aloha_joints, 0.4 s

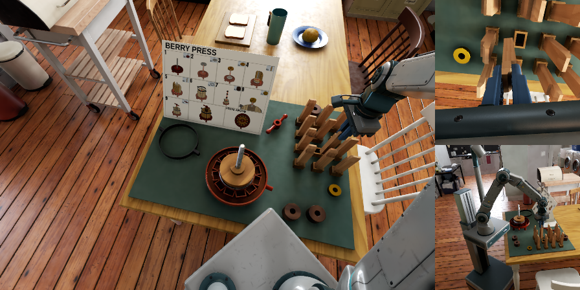R joints -33 27 -4 106 3 47 66, 486 239 206, 0 0 -100, 63 78 0, 10. Torso joints 520. Base. Head 52 61. Camera -36 202 763, 30 38 -87, 79 -61 0
[-0.570, 0.475, -0.074, 1.851, 0.048, 0.817, 1.150, 0.09, 0.520, 0.000, 0.000, 0.000, 0.911, 1.062]

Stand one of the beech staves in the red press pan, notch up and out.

[-0.572, 0.332, -0.048, 1.761, 0.020, 1.046, 1.068, 0.00, 0.520, 0.000, 0.000, 0.000, 0.911, 1.062]
